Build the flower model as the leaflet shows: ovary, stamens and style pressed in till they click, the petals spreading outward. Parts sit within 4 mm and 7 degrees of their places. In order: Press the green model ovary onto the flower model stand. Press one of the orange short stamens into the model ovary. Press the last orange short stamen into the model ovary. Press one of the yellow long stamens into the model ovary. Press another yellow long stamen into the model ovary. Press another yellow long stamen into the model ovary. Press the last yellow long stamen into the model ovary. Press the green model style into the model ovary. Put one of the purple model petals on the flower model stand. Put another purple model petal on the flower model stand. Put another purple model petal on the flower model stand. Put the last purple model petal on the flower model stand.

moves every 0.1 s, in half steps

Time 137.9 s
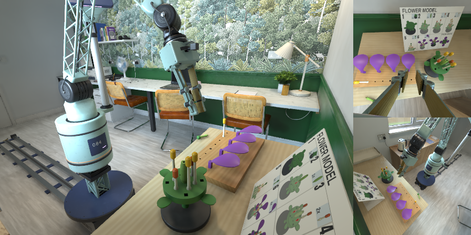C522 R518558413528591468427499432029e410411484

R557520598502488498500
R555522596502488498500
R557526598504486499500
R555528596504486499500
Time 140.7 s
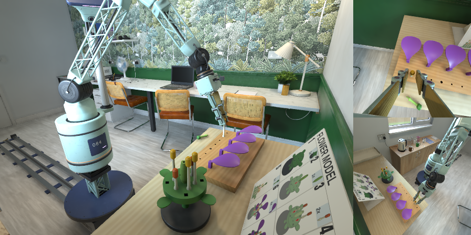C522 R557597470535591477445500416029e450432502

hold
hold
R500500500500500500472
hold
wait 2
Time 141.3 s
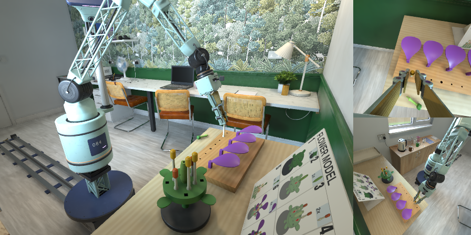C522 R557596470535591477445500416016e450432502

hold
hold
R500498500
R500482500
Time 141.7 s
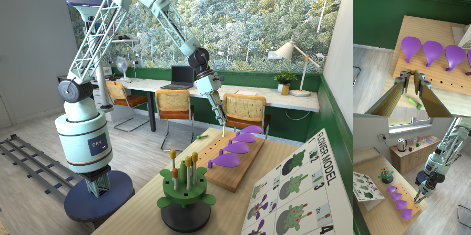C522 R557596470535591477445500416014e450432502

R498464498
R492442486500508500500
R484432468502516502500
R471430448502522502500
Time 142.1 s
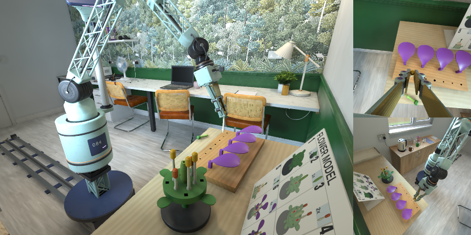C522 R555583465533591475439501421014e443427502

R462438430500526502500
R456446420498530500500
R455452416498534502500
R451458413498536502500
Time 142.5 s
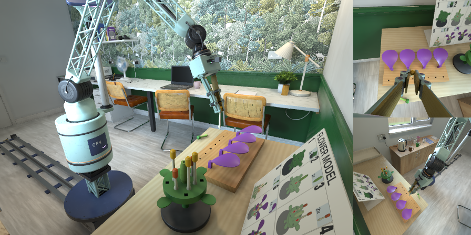C522 R546571448527591469423502436014e434421498

R452464411497538504500
R450466411497538504500
R450470409497538504500
R450472409496540501500
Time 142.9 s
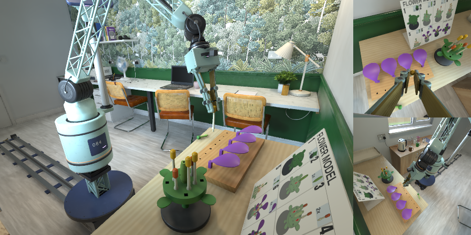C522 R535564429518591464408502460014e429419492

R450474409496540501500
R449478407495540503500
R449478407497540504500
R450484409497538504500
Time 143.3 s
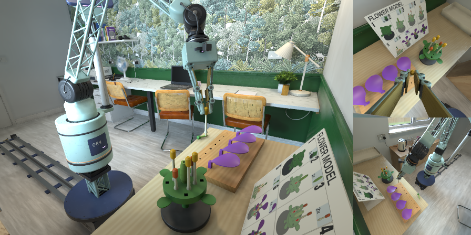C522 R524559409506592460401501488014e427419485

R449486407495538503500
R447490404495538503500
R447492404497538504500
R447496404498536502500
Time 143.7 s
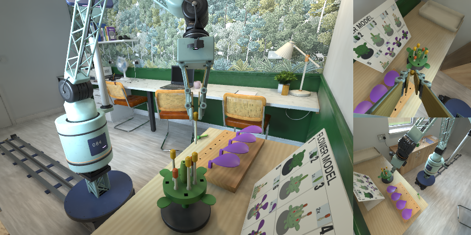C522 R513556389494592461401500516014e427422475

R449504407496534501500
R450514411495530503500
R454524420495526503500
R467538439496522501500
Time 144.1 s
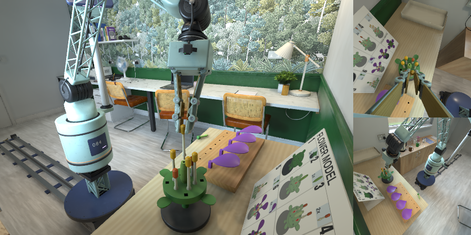C522 R502560371485592463407499537014e429427464

R478546463496516501500
R491546482496508501500
R497534495498504502500
R500518500
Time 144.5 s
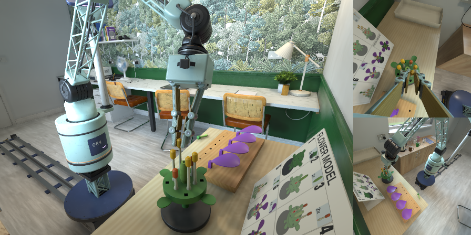C522 R501568368482591463409499542014e432432459

hold
hold
hold
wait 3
R500502500
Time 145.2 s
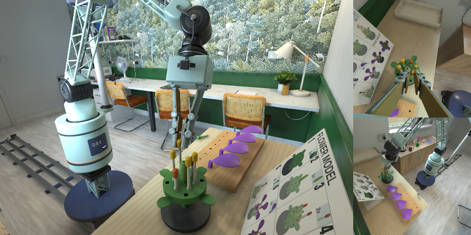C522 R501568368482591463409499542014e432432458

R498504500
R498510500
R500514500
R500512500
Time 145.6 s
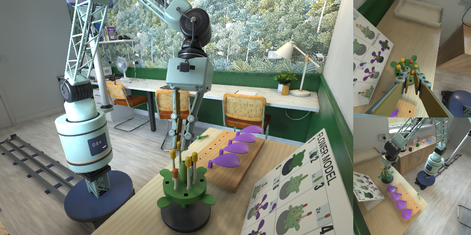C522 R500570368482591463409499542014e433433458

hold
hold
hold
R500508500
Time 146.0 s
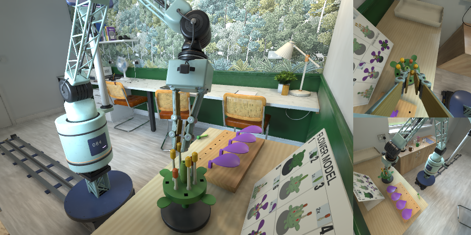C522 R500571368482591463409499542014e433433458

R500514500
R500518500
R502516500
R500514500
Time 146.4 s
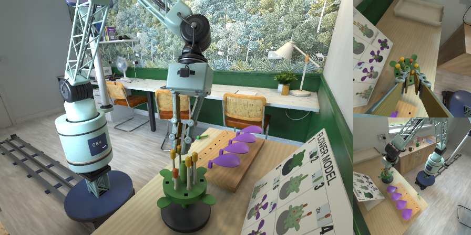C522 R500573368482591462409500542014e434434457

R500516500
R500518500
R500516498
R500508498502500498500
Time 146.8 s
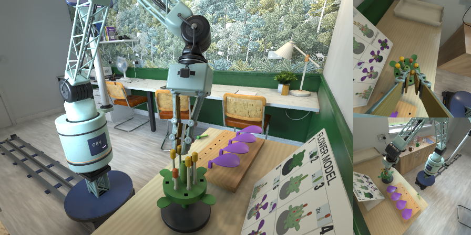C522 R500574368482591462409499542014e434434457

R500502498
R500500498
hold
hold
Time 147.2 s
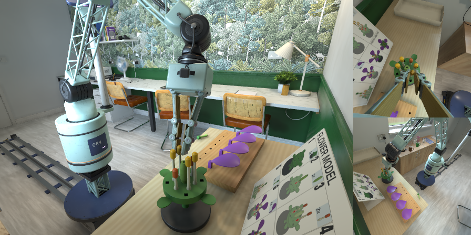C522 R500574368482591462409500542014e434434457

R502500500500500500510
R502500500500500500506
hold
hold
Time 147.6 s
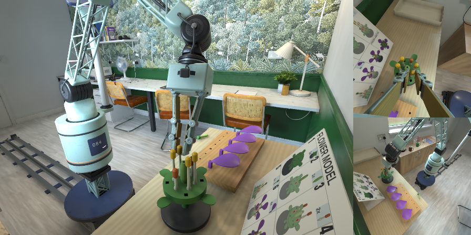C522 R501574368482591462409500542021e434434457

hold
hold
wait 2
R501470504500500500518
R505442517500500498500
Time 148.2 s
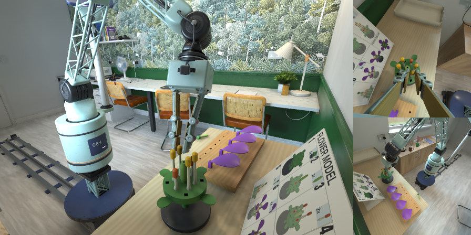C522 R501570368482591462409500542023e433433458

R511432549507504493500
R518450577512510490500
R521478596517512487500
R520502608519514485500
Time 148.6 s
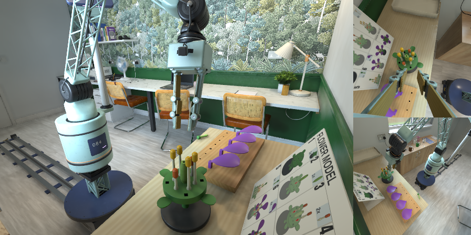C522 R504561386488595471413504548039e427426466

R518520609521516484500
R519528612524514482500
R520534608526514481500
R518538607526516479500
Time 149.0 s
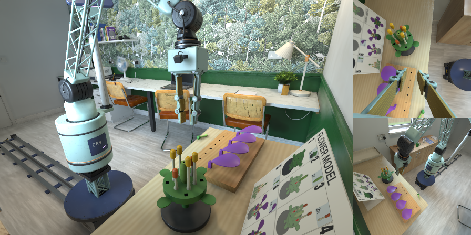C522 R509567409498599485419508559039e424421473

R519542605526518479500
R519542605526518479500
R519546601528516479500
R518550599529516477500
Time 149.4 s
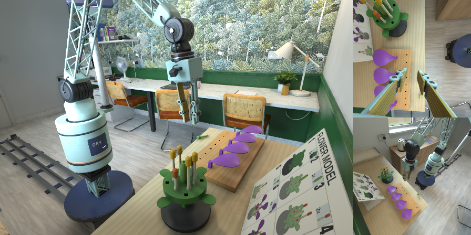C522 R513577432512599500429508570039e422419476

R518552599527516477500
R518554599526514479500
R519554591524514480500
R517554581524514480500
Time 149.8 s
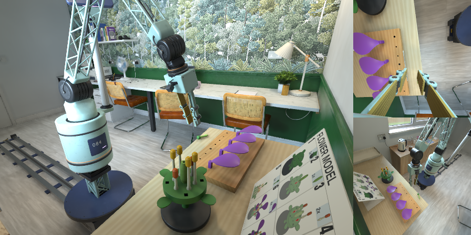C522 R517588452527595513438506579039e423419478

R514552574522512482500
R514552566519510485500
R513550559517508487500
R513550551515508487500
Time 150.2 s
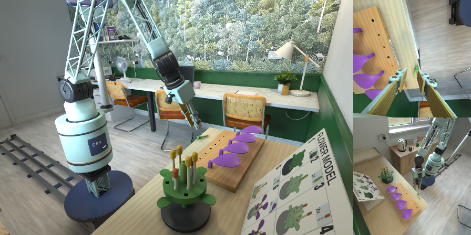C522 R520599466538590521445503584039e429423477

R514550543512508488500
R514548535510506490500
R510546524510504492500
R508538514507504493500
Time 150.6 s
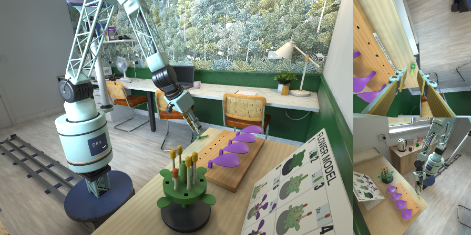C522 R522608472544586525449501586039e438429475

R505526507
hold
hold
hold
hold
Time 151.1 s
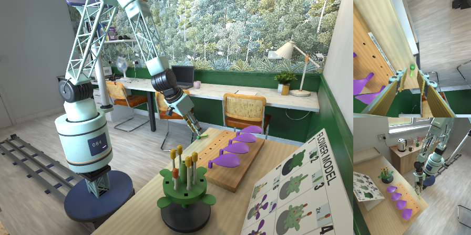C522 R523611473545585526450500586039e440432473

R504516503502500500500
R507532503
R509536504
R507528503
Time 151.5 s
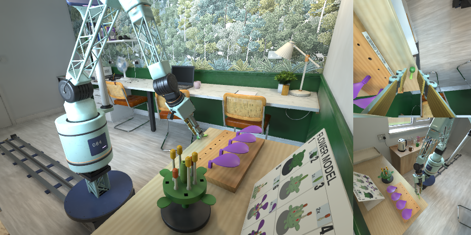C522 R524616474545585527450499586039e444435472

R506522503
R504516503
R502508502
hold
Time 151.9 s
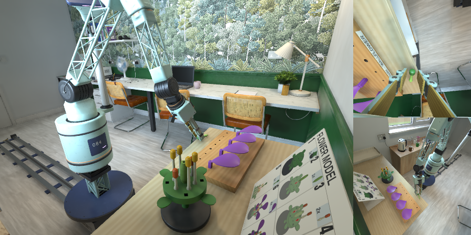C522 R525620474545585527450499586039e447438471

hold
hold
R500500500500500500461
hold
hold
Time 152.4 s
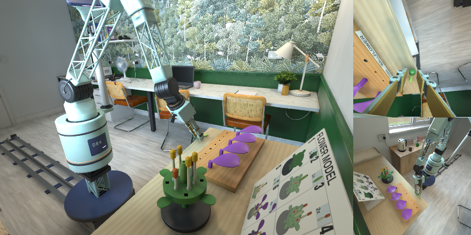C522 R525620474545585527450500586030e447438471

hold
hold
hold
R500490500
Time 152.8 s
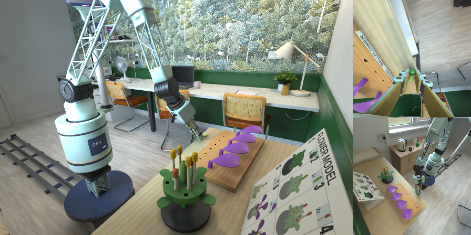C522 R525620474545585527450500586021e447438471

R500474498
R498458491495498503500
R495450483493496507500
R494450477490494510500
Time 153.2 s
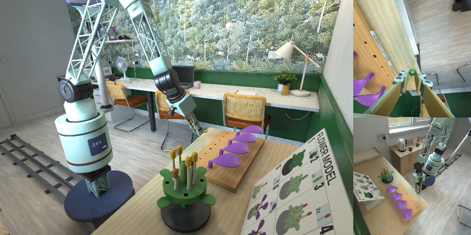C522 R525610472542587524448501585021e441432474

R496452469488494510500
R495456462486494512500
R494458458486494512500
R492462458486494512500
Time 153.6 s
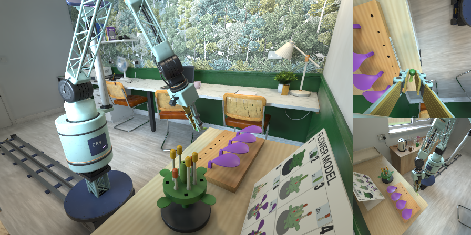C522 R523601464535592518444505582021e434426477

R492462456486494512500
R489460453483492513500
R490460447481492517500
R489458441478490518500
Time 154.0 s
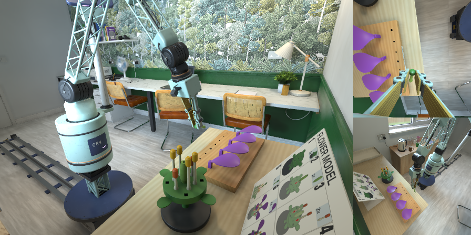C522 R521592453525596509438509578021e429422479

R486456432474490519500
R486454426472488521500
R483448417469486523500
R483444409465486526500
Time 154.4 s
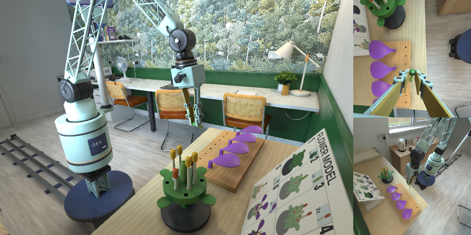C522 R518581436511599493429513569021e427421481

R482444403462486527500
R482446403462486529500
R482448401462484529500
R482450401460484527500
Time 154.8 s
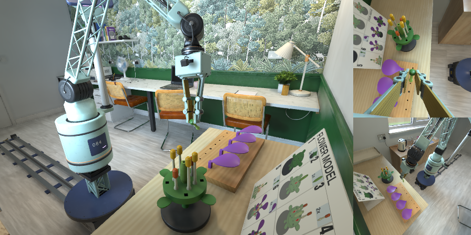C522 R514569415495595470418514556021e429421481

R480452401460484527500
R480454401460484527500
R481458399462486527500
R481460399463486525500
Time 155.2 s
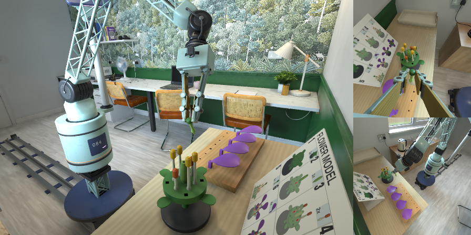C522 R510561396485585450411511545021e432424480

R479464396463486523500
R479468396465486522500
R481480397467486522500
R481494405472488519500
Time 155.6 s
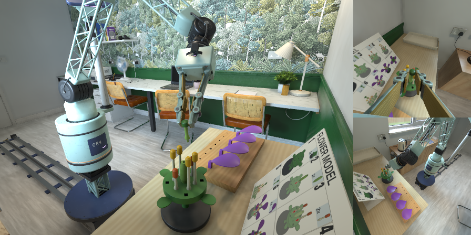C522 R505554372478568430406503533021e436428475

R486518426475490516500
R491534451479492512500
R496538479486494508500
R497534493
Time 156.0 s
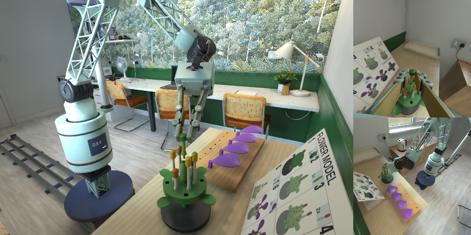C522 R503560362477558422404500528021e442434470

R500518500
hold
R500500502
hold
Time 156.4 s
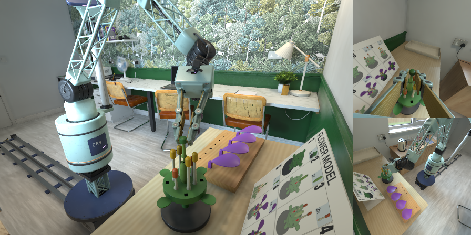C522 R503562363477558422404500528021e443435469

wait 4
R498500500
R498508500
R500514500
R500512500
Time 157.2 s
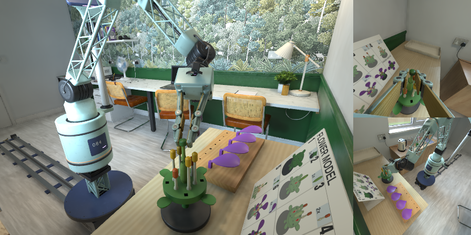C522 R503564363477558422404500528021e444436469

hold
hold
hold
R500506500
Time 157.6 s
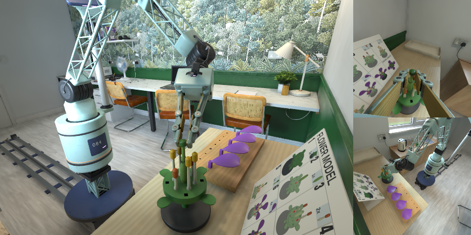C522 R503564363477558422404500528021e444436469

R500512500
R500516500
R500516500
R500514500
